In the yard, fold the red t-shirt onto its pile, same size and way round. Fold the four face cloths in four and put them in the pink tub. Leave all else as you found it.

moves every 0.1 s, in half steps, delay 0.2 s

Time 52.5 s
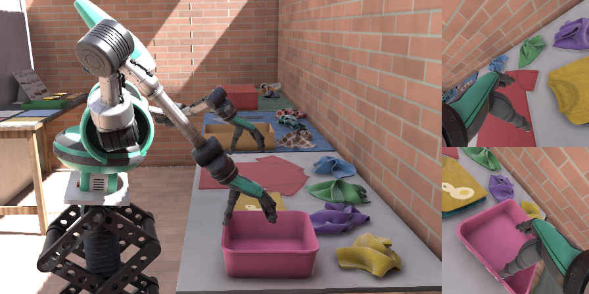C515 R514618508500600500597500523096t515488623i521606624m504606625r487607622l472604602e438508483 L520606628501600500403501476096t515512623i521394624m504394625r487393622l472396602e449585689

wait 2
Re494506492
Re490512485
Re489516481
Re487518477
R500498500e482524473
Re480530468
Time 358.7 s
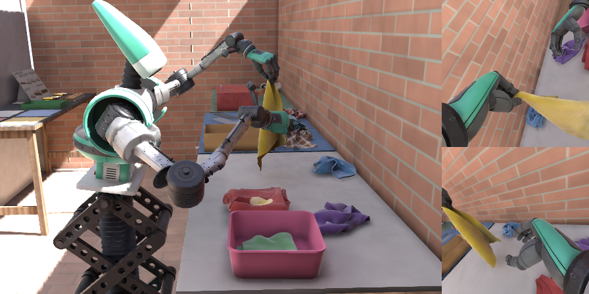C515 R543582615494553585599492512045t515517624i521577625m504577626r488578622l472580609e475594508 L546549671539592504432526568000t516458625i522447626m503452624r488453622l472451610e454555728

hold
hold
hold
hold
hold
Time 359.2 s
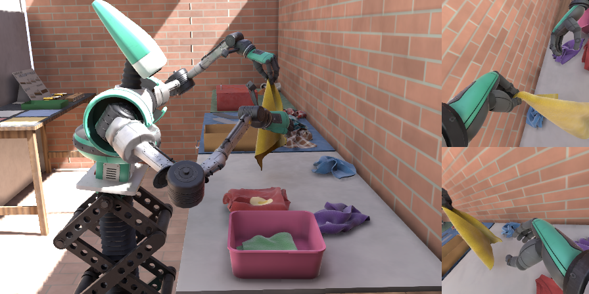C515 R543582615494553585599492512045t515517624i521577625m504577626r488578622l472580609e475594508 L546549671539592504432526568000t516458625i522447626m503452624r488453622l472451610e454555728

hold
hold
hold
hold
hold
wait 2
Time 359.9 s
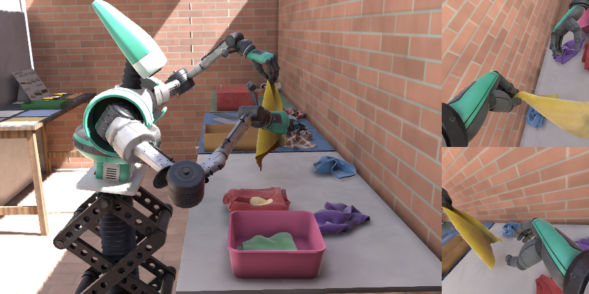C515 R543582615494553585599492512045t515517624i521577625m504577626r488578622l472580609e475594508 L546549671539592504432526568000t516458625i522447626m503452624r488453622l472451610e454555728

hold
hold
hold
R501502506501502502500 L498498501502504499500
R502506513501504502500 L499498503502506499500
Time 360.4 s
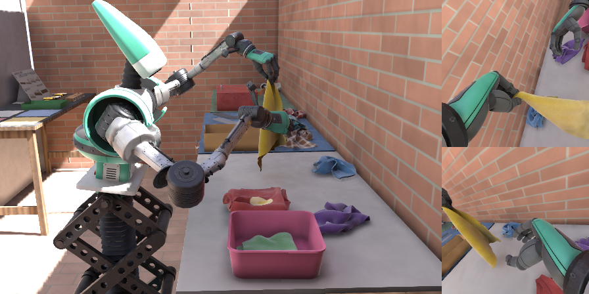C515 R543582615494553585599492512045t515517624i521577625m504577626r488578622l472580609e475594508 L546549671539592504432526568000t516458625i522447626m503452624r488453622l472451610e454555728

R502512521502508504500 L497498504500508500500
R503514525503510505500 L497500504498510501500
R505516529503510505500 L495500504500512500500
R505516529503510505500 L495500504500514500500
R503516530503512507500 L495498504499514498500
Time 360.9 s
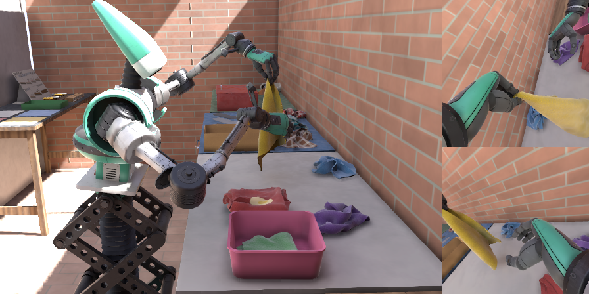C515 R544584618497551586600495507045t515517624i521577625m504577626r488578622l472580609e476596511 L545548672540592502436526572000t516458624i522447626m503452624r488453622l472451610e454555728

R503516530503512507500 L497498504499512498500
R503516530503512505500 L497498504500512500500
R505516529504512505500 L497498504500512500500
R505516529504510505500 L495498504500514500500
R503516530505510506500 L495498504500514500500
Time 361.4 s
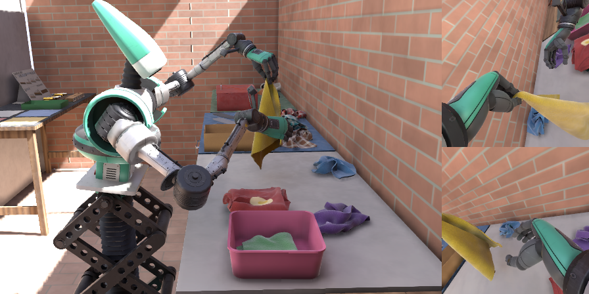C515 R545588626502549587600501497045t515517624i521577625m504577626r488578622l472580609e478600519 L545548673540592497445526579000t516458624i522447626m503452624r488453622l472451610e453556728

R503516530505512506500 L495498504500512500500
R503518530503512505500 L496498502500512500500
R504516527503510505500 L496498502500512500500
R504512522504508503500 L497500504500510500500
R504508518504508503500 L497500504501508502500
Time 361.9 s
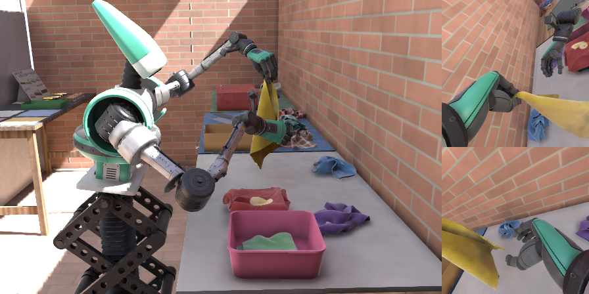C515 R547593634509546588599506487045t515517624i521577625m504577626r488578622l472580609e479605527 L544548673540592493454526585000t516458624i522447626m503452624r488453622l472451610e454557728

R502506513 L498500501501506502500
R499504507501504502500
hold
L500498500
hold
